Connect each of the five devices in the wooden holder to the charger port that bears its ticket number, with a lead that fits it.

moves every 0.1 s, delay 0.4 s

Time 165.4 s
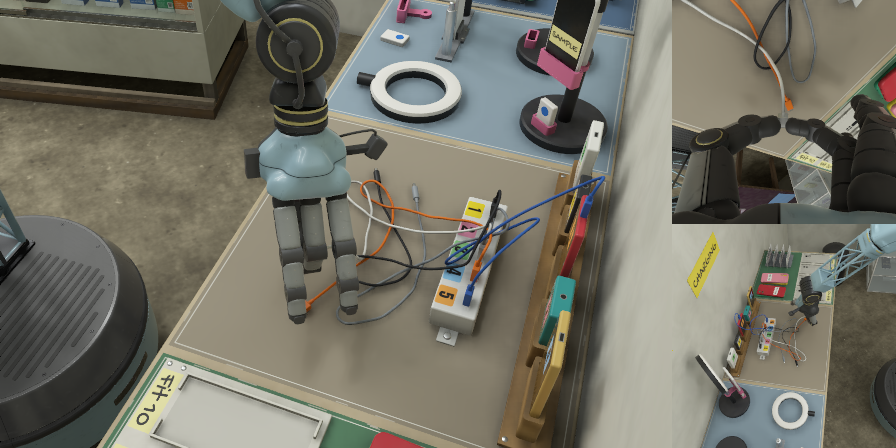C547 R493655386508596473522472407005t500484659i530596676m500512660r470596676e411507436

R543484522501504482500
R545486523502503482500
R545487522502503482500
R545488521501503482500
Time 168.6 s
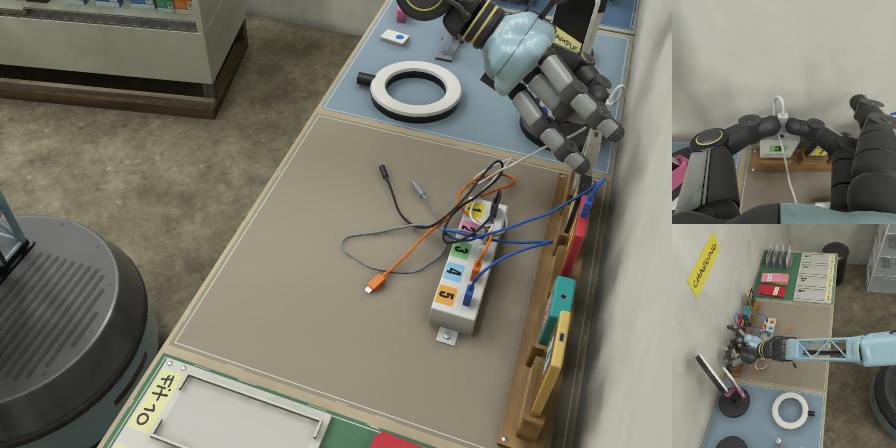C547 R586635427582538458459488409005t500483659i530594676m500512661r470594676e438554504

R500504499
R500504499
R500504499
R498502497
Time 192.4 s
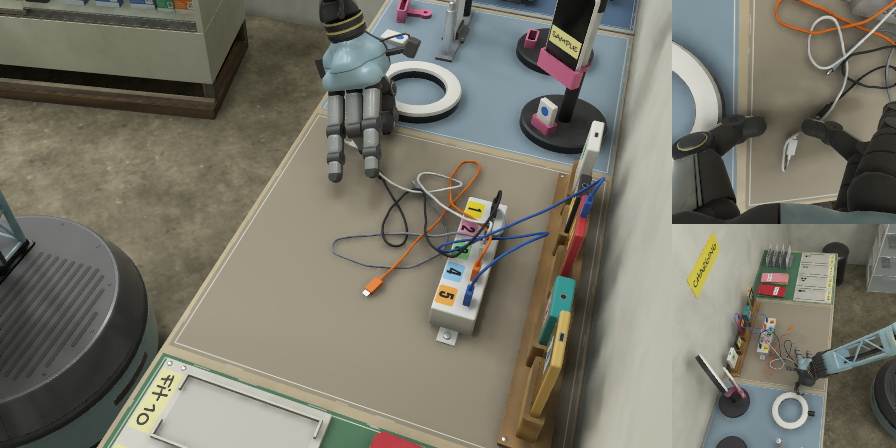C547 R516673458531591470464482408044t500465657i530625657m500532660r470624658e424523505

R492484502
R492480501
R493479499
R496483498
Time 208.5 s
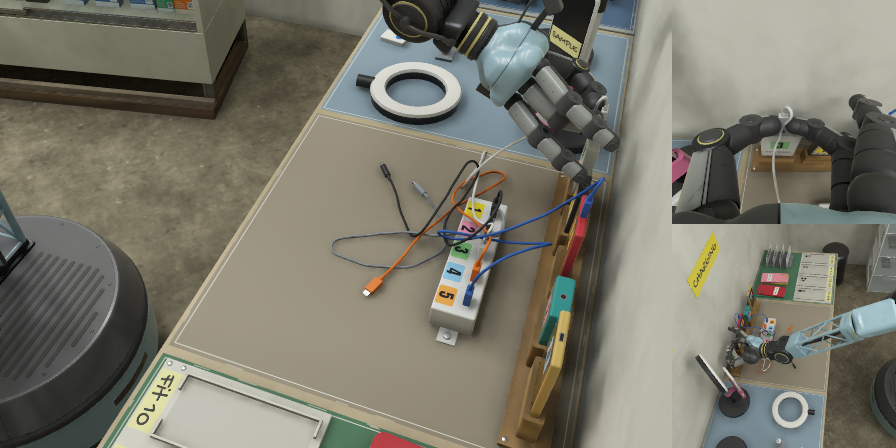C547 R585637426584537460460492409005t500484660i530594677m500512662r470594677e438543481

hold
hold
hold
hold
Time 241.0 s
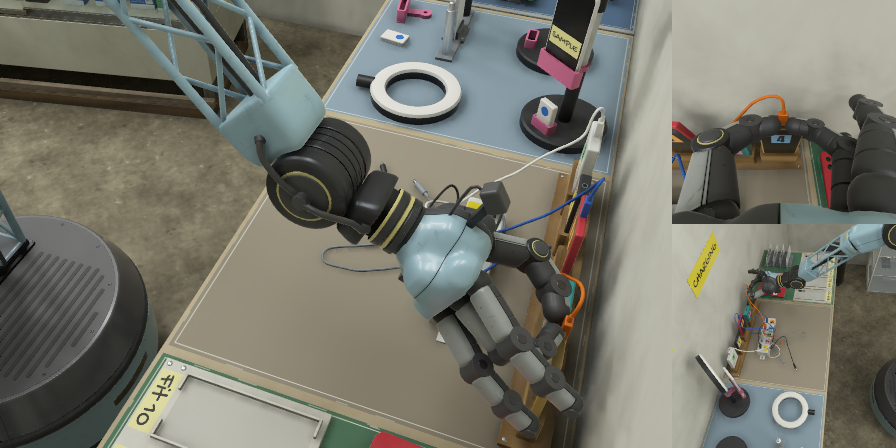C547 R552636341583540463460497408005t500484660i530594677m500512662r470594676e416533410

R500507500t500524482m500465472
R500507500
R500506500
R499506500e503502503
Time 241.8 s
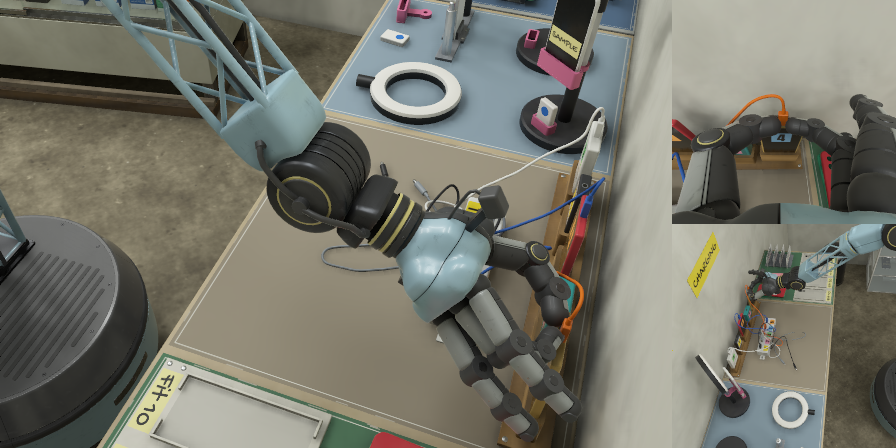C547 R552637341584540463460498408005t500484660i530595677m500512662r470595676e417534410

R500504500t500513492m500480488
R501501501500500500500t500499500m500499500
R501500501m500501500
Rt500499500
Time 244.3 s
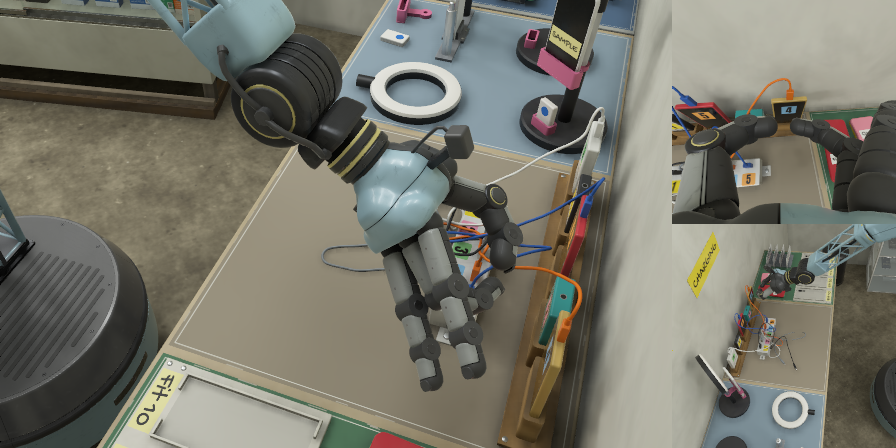C547 R536628355571559462451504413015t500480657i530622659m500518660r470622659e409510425

R481508547510507515500e503493534
R484511547510507514500
R488514548510508514500
R493517548509508513500
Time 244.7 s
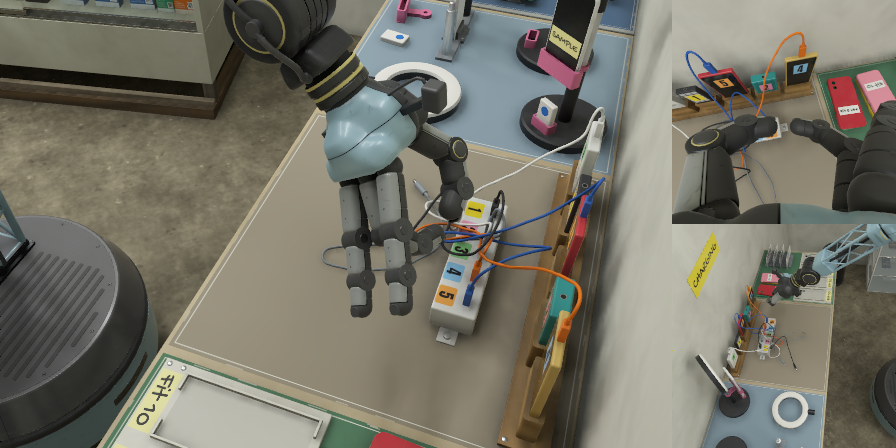C547 R525629373555576466441507420015t500480657i530622659m500518660r470622659e409502442

R498519548508508512500
R502521546508508511500
R506524546508508510500
R510527542508508510500
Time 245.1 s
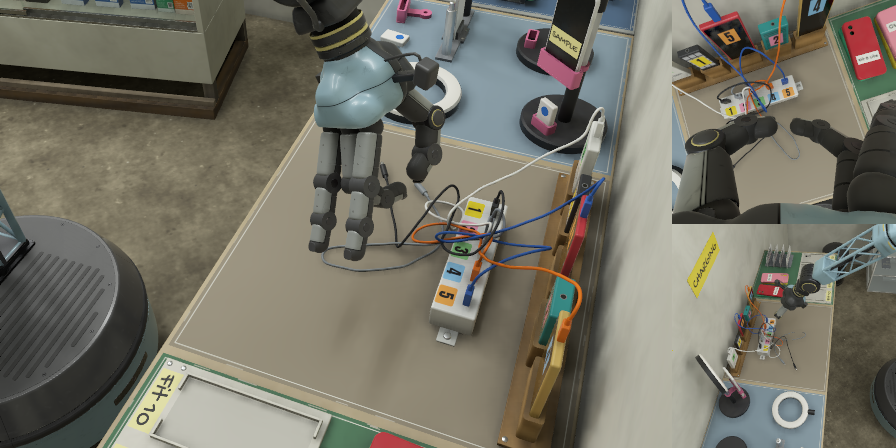C547 R518635393536589474431507428015t500480657i530622659m500518660r470622659e412503454

R514530539508508509500
R518534535508509509500
R520537530508509510500e530546497
R518537523509509509500e528548491
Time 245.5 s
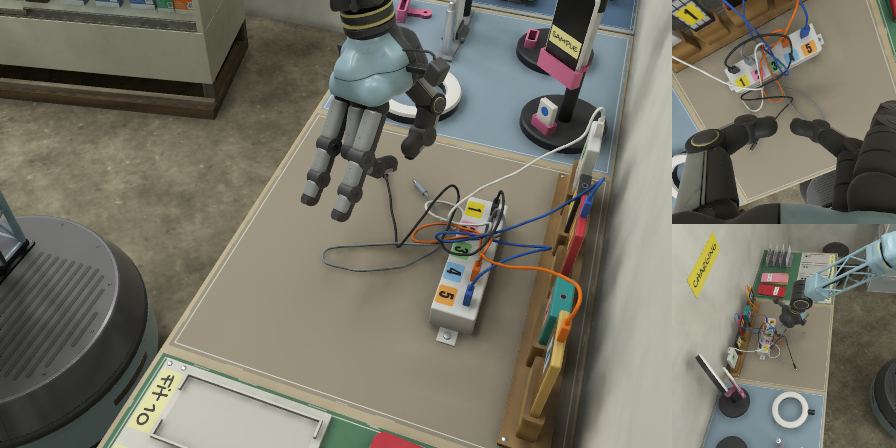C547 R520645415518597483421504439015t500480657i530622659m500518660r470622659e420511462

R515535514508509508500e524547488
R510529508507507506500e518539488
R506520504505504504500
R502510501503502502500
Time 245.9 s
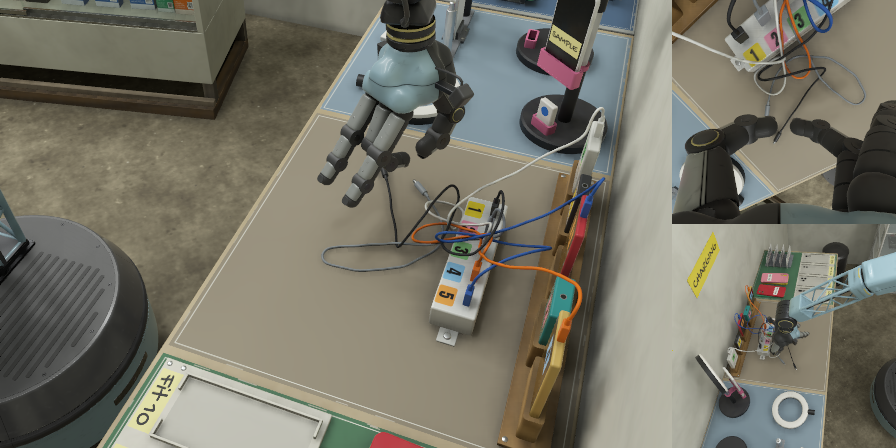C547 R527659428504600491414499448015t500480657i530622659m500518660r470622659e433530463

R501503500
hold
hold
hold
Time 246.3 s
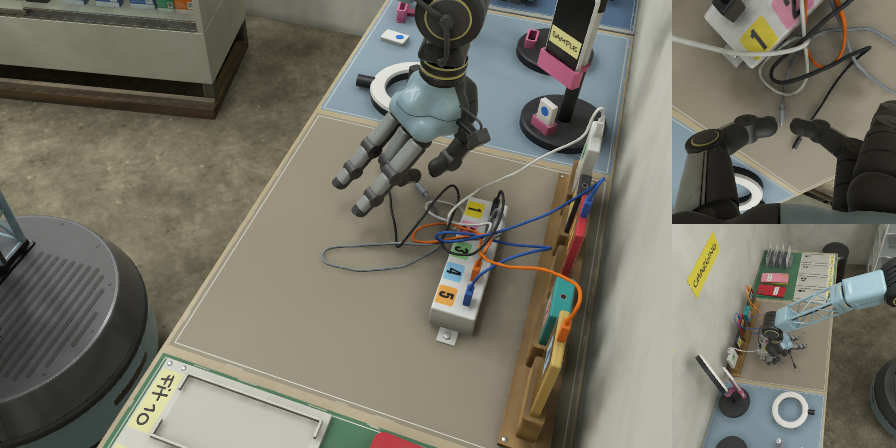C547 R531670431495600500410496456015t500480657i530622659m500518660r470622659e438542459

R499501500
R499503501
R500505501
R500506501
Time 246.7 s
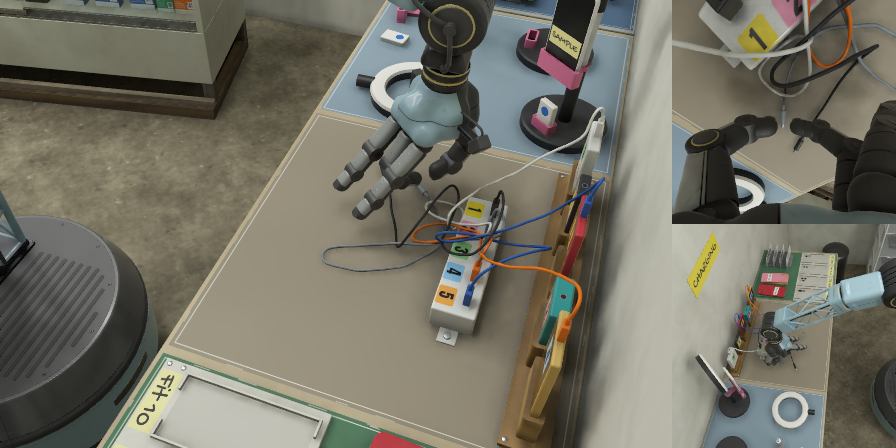C547 R531670431495600501410496457015t500480657i530622659m500518660r470622659e438543459

R500506501500499500500
R499505501
R499505501
R500505500
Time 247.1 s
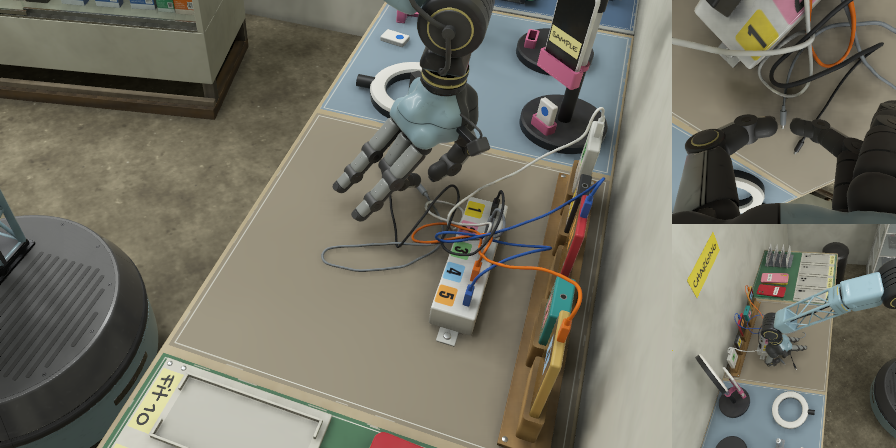C547 R531673431495600501410496456015t500480657i530622659m500518660r470622659e439544459

R500506500
R500505500
R500505500
R500505500
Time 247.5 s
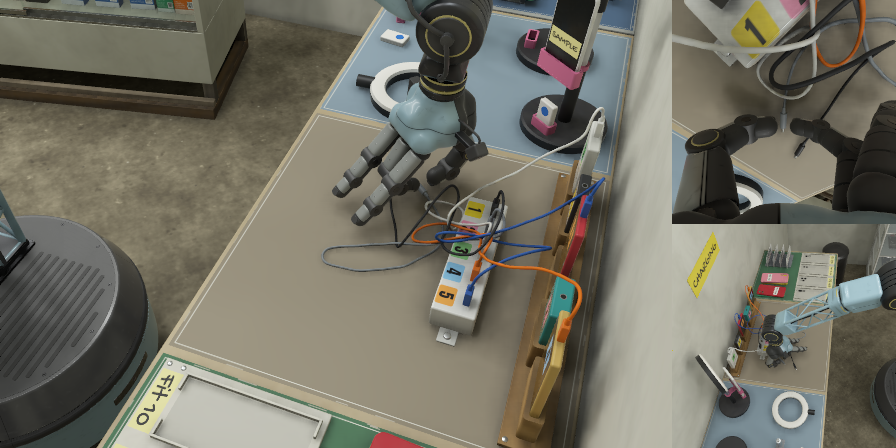C547 R531674432495600501410496456015t500480657i530622659m500518660r470622659e439545459

R500506500
R500505500
R499505500
R499500500t500499501
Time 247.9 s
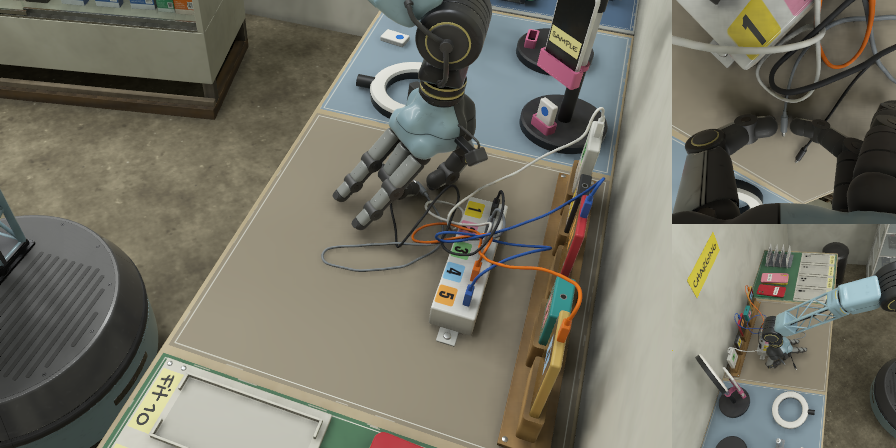C547 R531677432495600501410496456015t500480657i530622659m500518660r470622659e440546459

Rt500499502
R500500500
hold
hold
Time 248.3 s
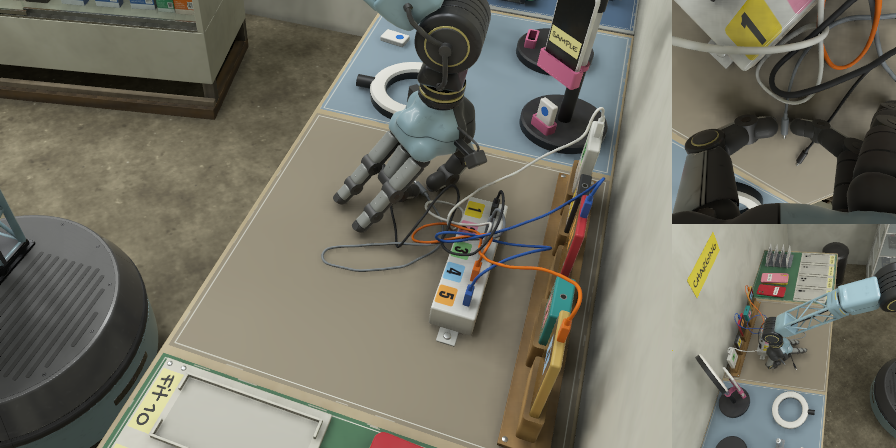C547 R531677432496600501410496456014t500480657i530622659m500518660r470622659e440547459

Rt500499502
Rt500503501i500503498m500496500r500503497
Rt500505501m500495500
R499501500t500505500m500495500
Rt500504500m500495500r500503497
Rt500503500m500495500
Rt500499500m500499499
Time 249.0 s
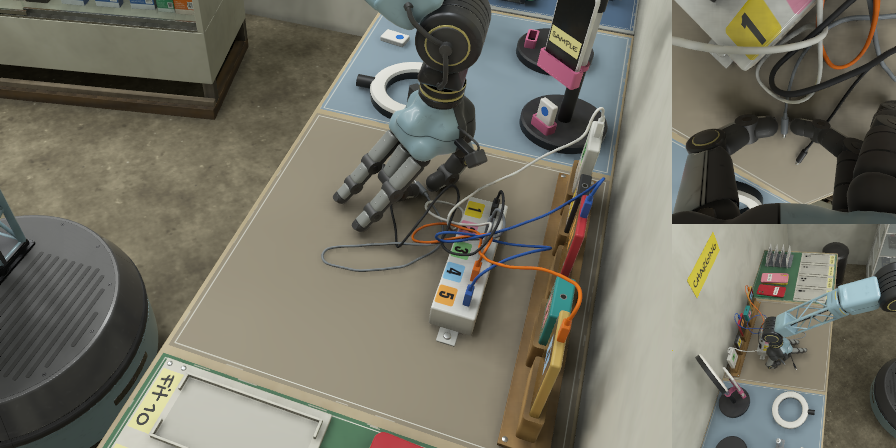C547 R531677432496600501410496456012t500481658i530623658m500516660r470622660e440547459

Rt500501498i500498502m500495497r500502498
R500502500i500495504r500501499
R500502500t500503499i500493506m500495498r500500499
Ri500494505r500500499
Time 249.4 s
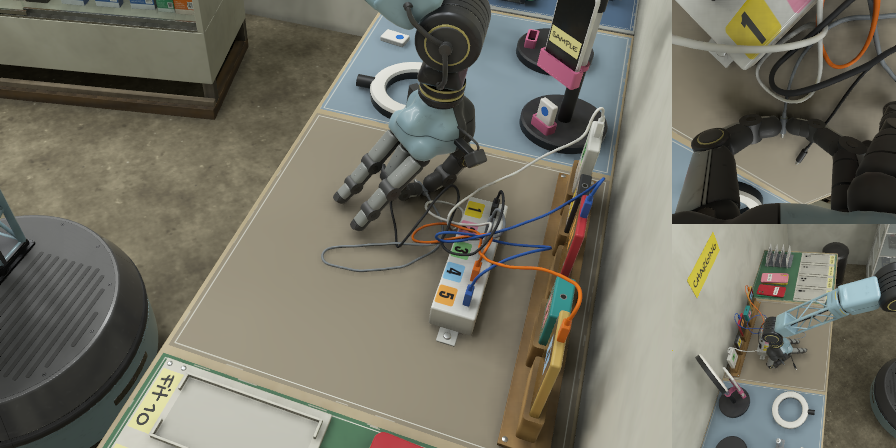C547 R531677432495600501410496456004t500485658i530625657m500512661r470621660e440546459

R500502500i500496503r500501499
Ri500497502
hold
hold
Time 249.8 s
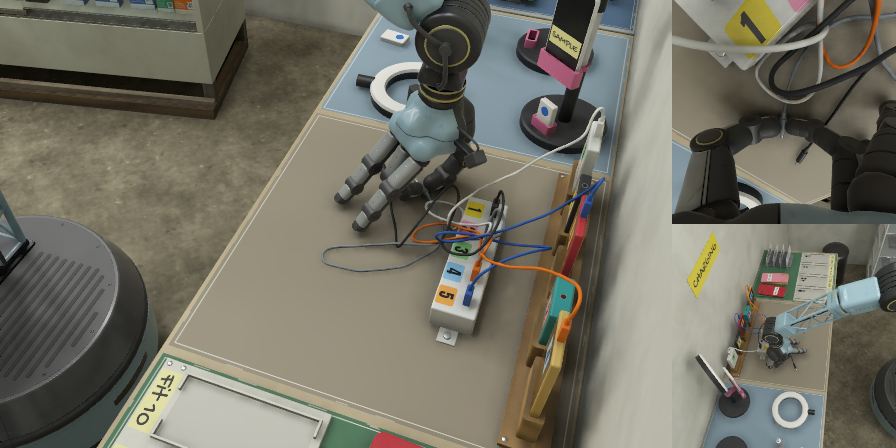C547 R531677432495600501410496456003t500485657i530619661m500511660r470618663e440547459

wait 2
R499500500m500495498
R499497499i500501500
R498489499498499498500
R497480499496498496500i500501499
R494468497493496493500t500504498i500502499m500495497
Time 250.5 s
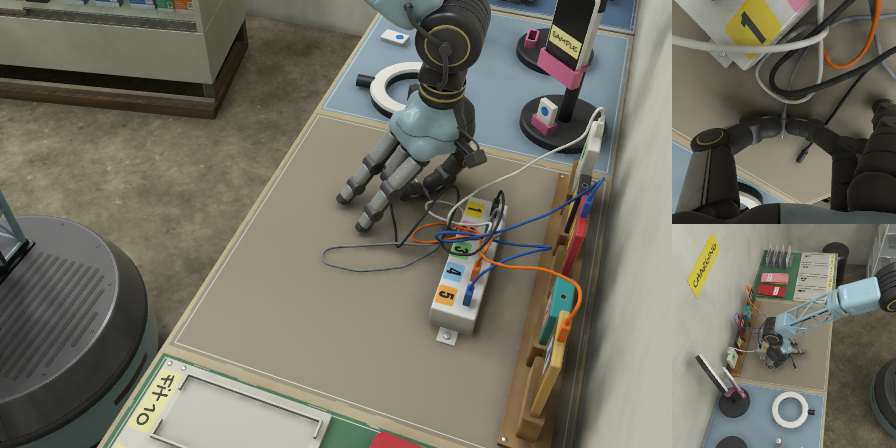C547 R531677432495600501410496456003t500485657i530616664m500511660r470616664e440547459

R491462493490495491500
R487457487488494489500t500505498i500499501m500493497
R485456483488494489500
R486456477487494489500t500506497i500497502m500491496r500503498
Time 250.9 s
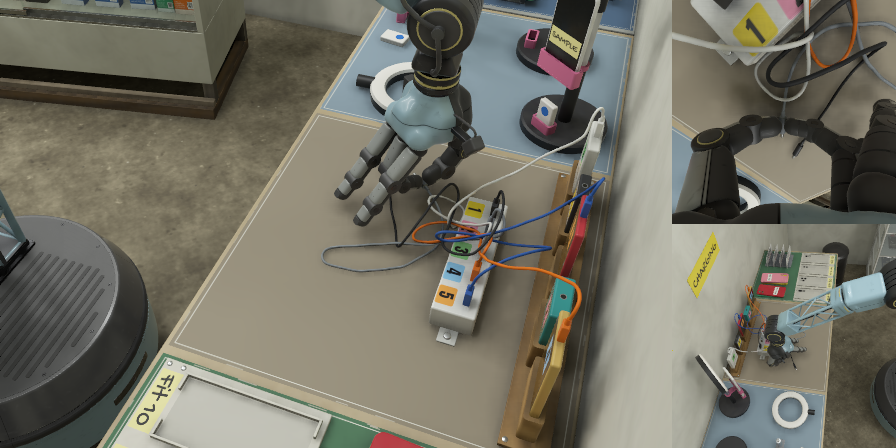C547 R530670431501600495412498453002t500485658i530617663m500510660r470616664e436537463

R489458471487494488500
R494462467488494488500t500507496i500499501m500489494r500502498
R499465463488494488500i500498501
R504471462488495488500t500508495i500497502m500488493r500499501
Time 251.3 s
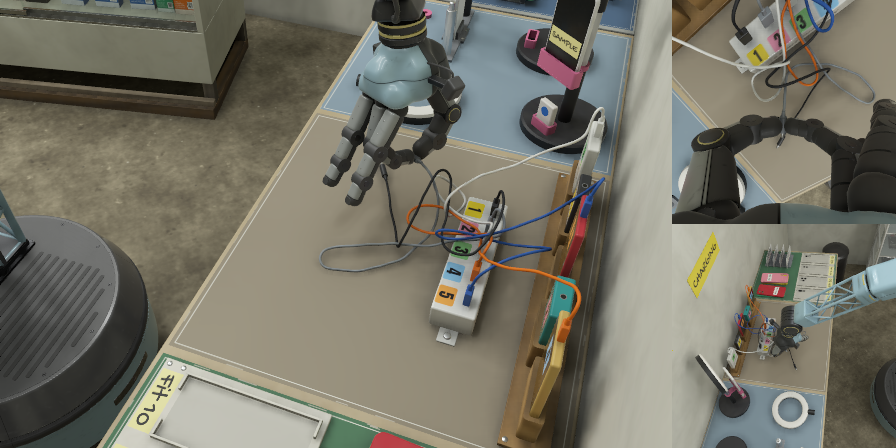C547 R524651423518596478416504445002t500486658i530616664m500510660r470616664e425516472

R507475464488496488500i500499501m500487492r500496503
R511480466487496488500t500509495i500498501m500486492
R514485467487496487500r500498501
R517490468487496486500t500510494i500499500m500485491r500498501
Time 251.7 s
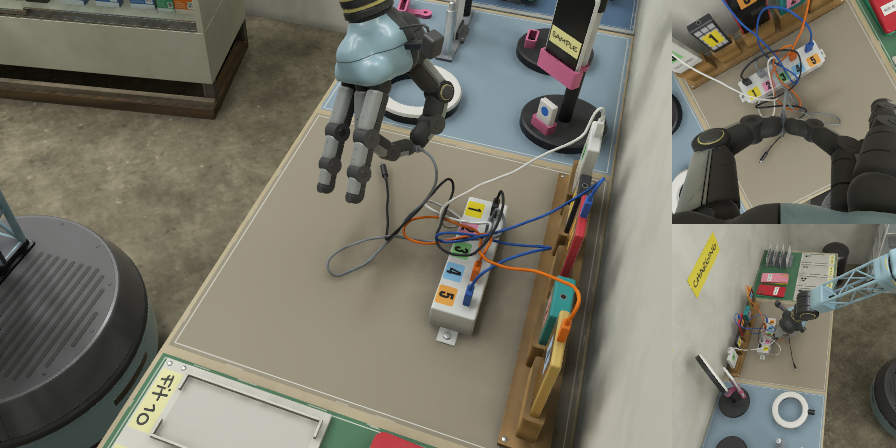C547 R523636408537586465423508437001t500486658i530613666m500510660r470618662e416505474

R520491468486497486500i500498501r500497502
R522494468486497486500t500511494m500484490r500495503
R524497469486496486500t500511493i500497502m500483489e526540520
R525501468487496486500e530549518
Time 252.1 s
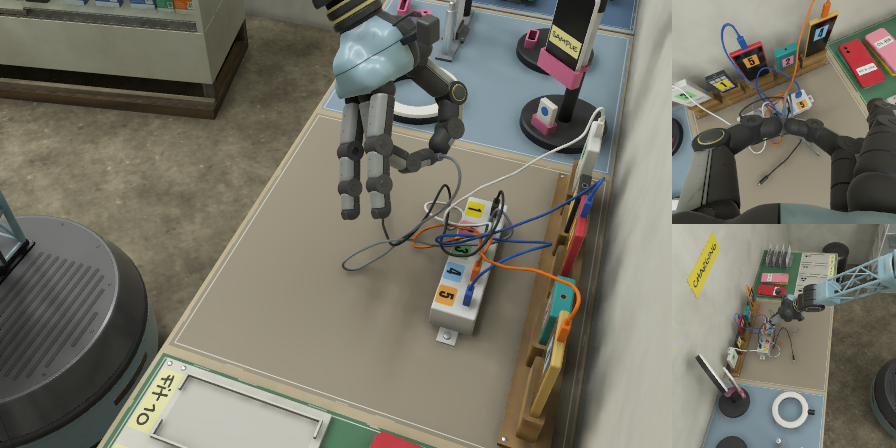C547 R530627392556568452429509430001t500486658i530612667m500510660r470614666e418507478

R528504471487496486500t500512492i500498502m500481488r500498501e531556515
R529509473486497485500e531559506
R529513473486497485500t500513492i500498501m500480487r500498501e528558495
R527518475486497486500e526558485
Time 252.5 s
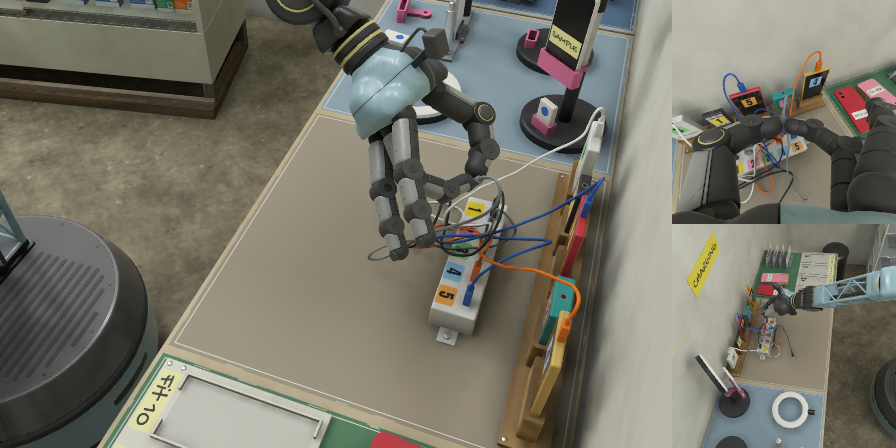C547 R539625380568549446435508425001t500486658i530609668m500510660r470609668e428522484

R526523479486496486500t500514491i500498501m500479486r500498501e523558478
R522525483488497487500e520559481
R518525487490497489500i500498501m500477485r500498502
R513519493492498492500
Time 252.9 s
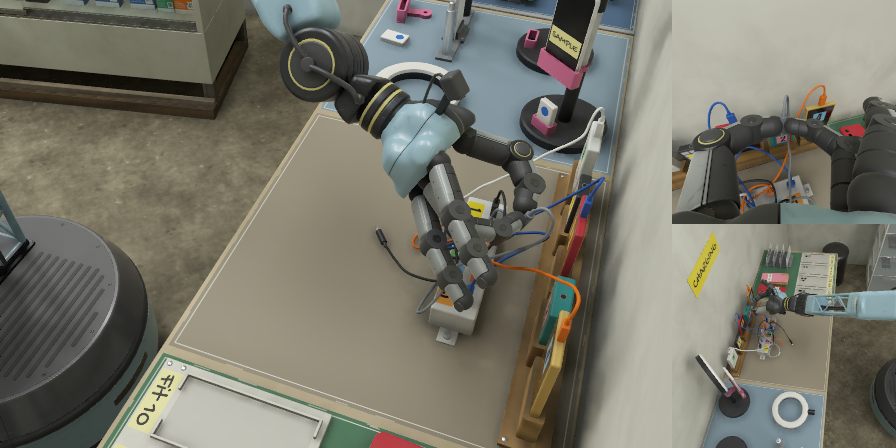C547 R551629369578524443440504420001t500486658i530607670m500510661r470607669e439544481

R507513496495499495500t500515490i500498501m500475483r500498502
R503506498498499497500
Rt500517489i500498501m500474482r500498501
R500501500m500473481
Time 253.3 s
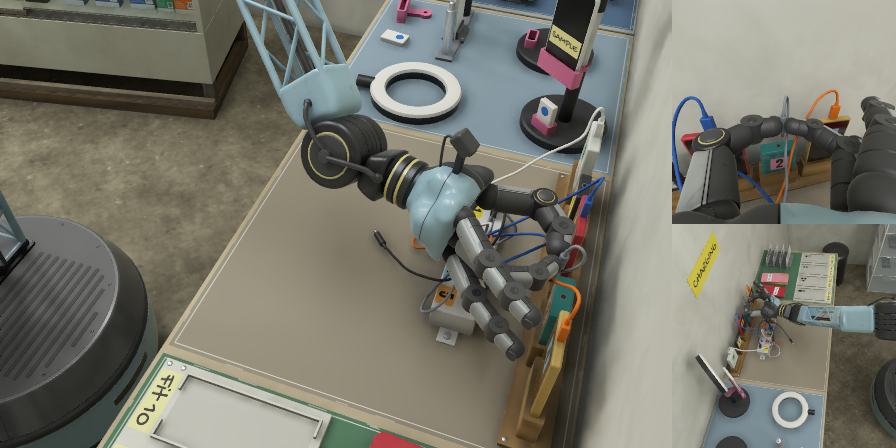C547 R559638363583503444444500417001t500486658i530605671m500510661r470606671e445566475

Rt500518488i500497501m500473480
R500501500i500498501m500472479r500498501
R501503500500501500500
R502505500t500519487i500498501m500470478r500497501
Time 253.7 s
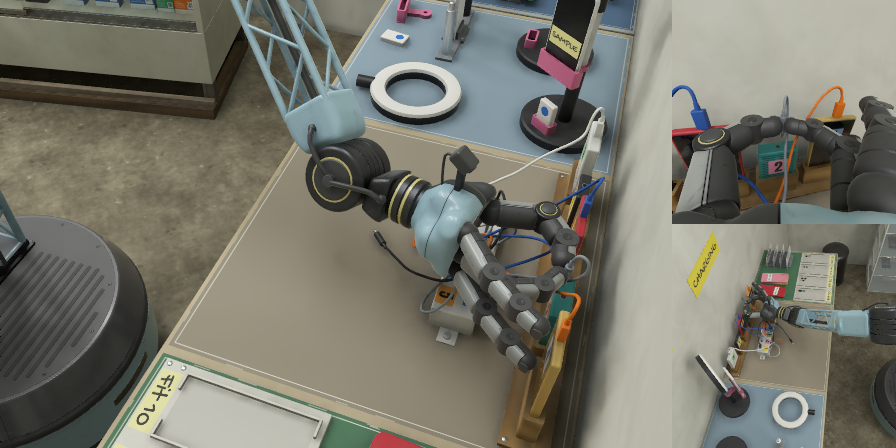C547 R560639363583500445445500417001t500486658i530603672m500510661r470603672e446569474

R503506501499501500500
R502506500t500520486i500498502m500469476r500498501
R501505501
R501505501t500521486i500498501m500468475r500498501
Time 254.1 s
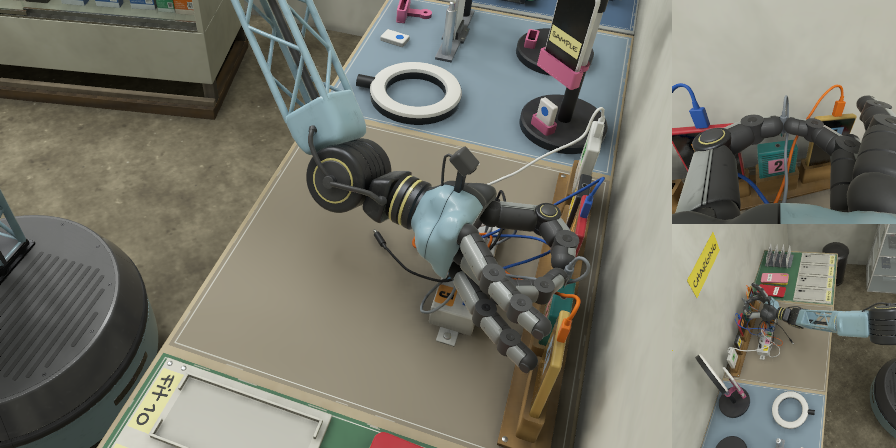C547 R560640363583500444444500417001t500486658i530601673m500510661r470601673e446570474

R502505501500501500500
R502506500t500521485i500498501m500467474r500497501
R500505501t500522484i500498501m500466472r500498501
R499505500
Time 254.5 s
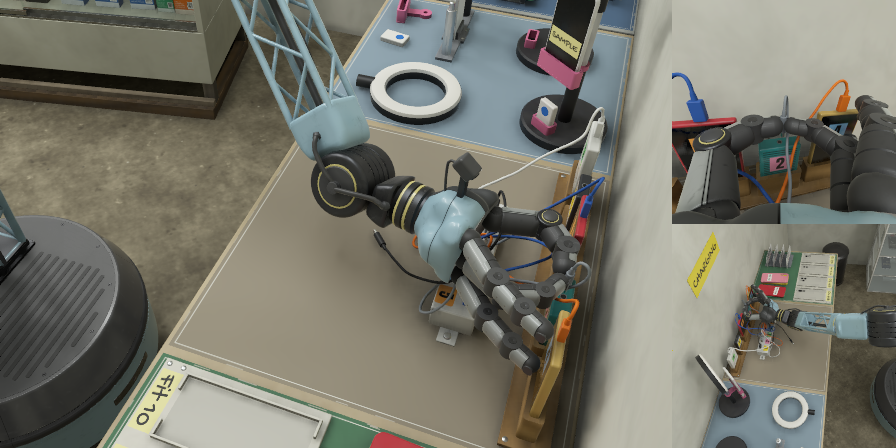C547 R561643363582500443443499418000t500487659i530599675m500510661r470599674e446573474

R501504500i500498501m500465471r500498501
R502504499
R502503499
R501504499e501507501
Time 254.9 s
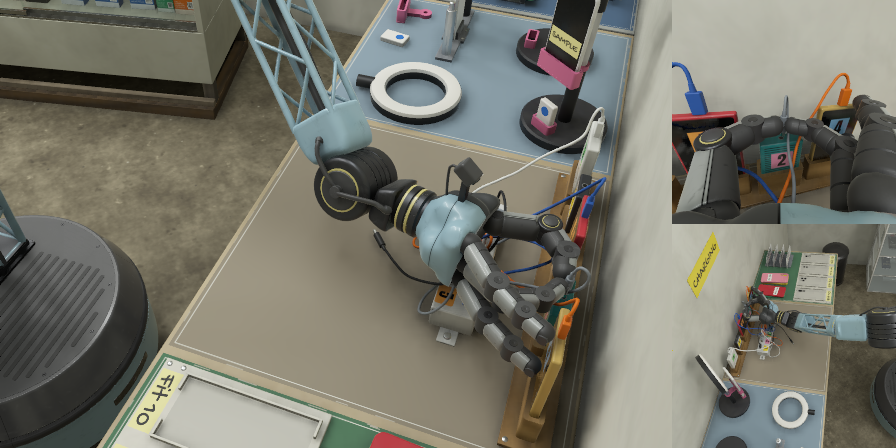C547 R561645363582500443443499418000t500487659i530597675m500511662r470597675e447575474

R500506499
R500507500
R500509499
R500508499
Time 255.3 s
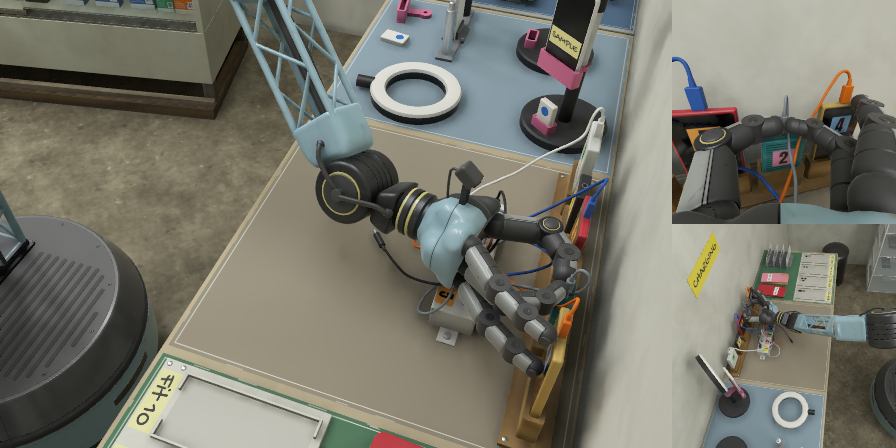C547 R562646363582500443443499418000t500487659i530596676m500511662r470595676e447576474

R500509498
R499510498
R499511498
R500510498
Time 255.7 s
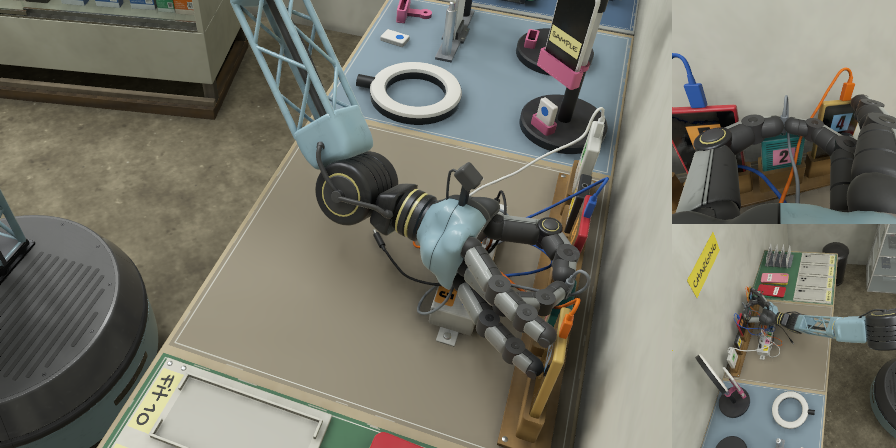C547 R562646363582499443443500418000t500487659i530596676m500511662r470595676e447577474

R500509498
R500511498
R499512498
R499513498
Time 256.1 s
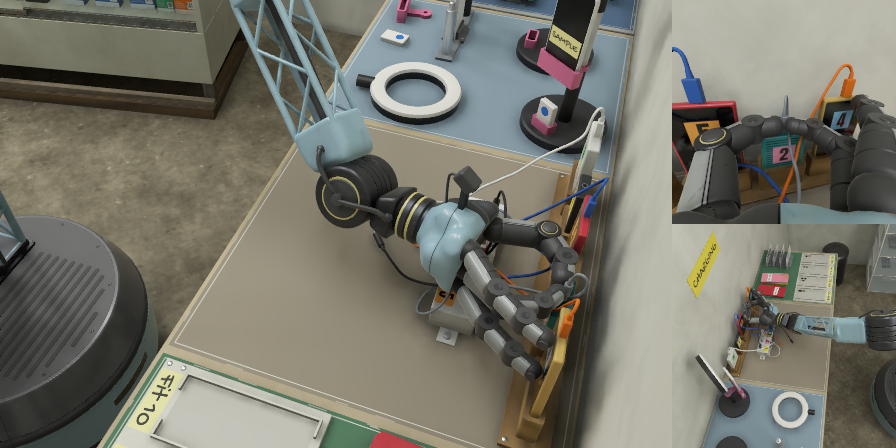C547 R562647363582499443443500418000t500487659i530596676m500511662r470595676e447578474

R500514498
R500515498
R499516498500500501500
R501502499
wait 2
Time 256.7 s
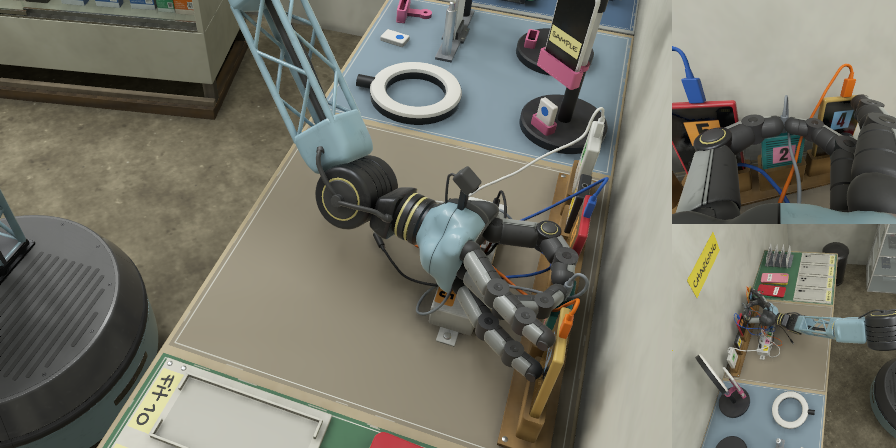C547 R562648363582499443443500418000t500487659i530596676m500511662r470595676e447579473

R500502499
hold
hold
R500500500
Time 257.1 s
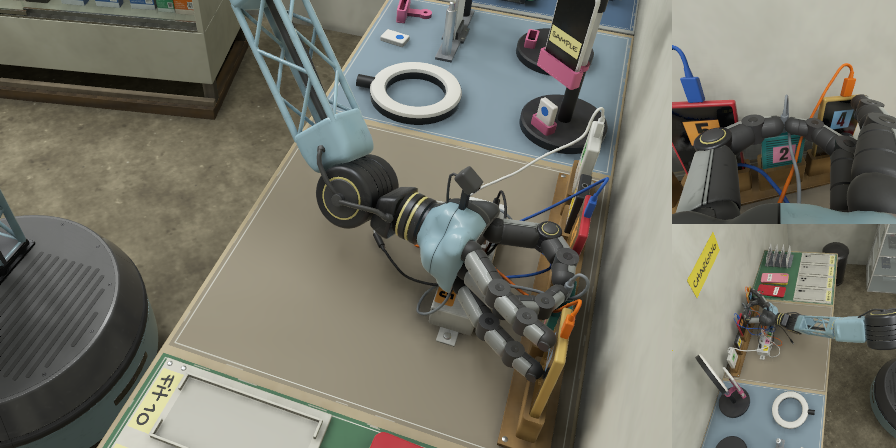C547 R562648363582500443443499418000t500487659i530596676m500511662r470595676e447578473

hold
hold
hold
Ri500499500m500465471
Rt500517488i500505497m500472479r500506497
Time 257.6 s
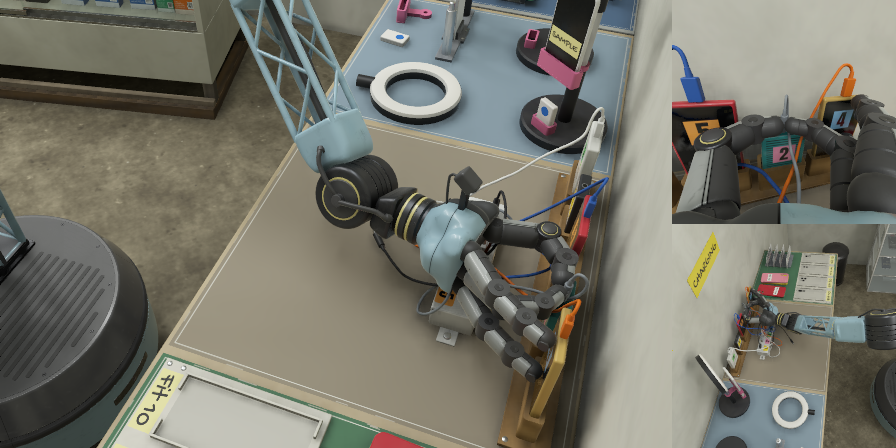C547 R562648363582500443443499418000t500487659i530596676m500511662r470595676e447577473

Rt500505495i500517491m500489491r500517491
Rt500496499i500522487m500503498r500522487
Rt500494499i500520486m500506498r500519487
Rt500493500i500512491m500507499r500515488
Rt500493501i500509493m500506500
Rt500494501m500504500r500505496
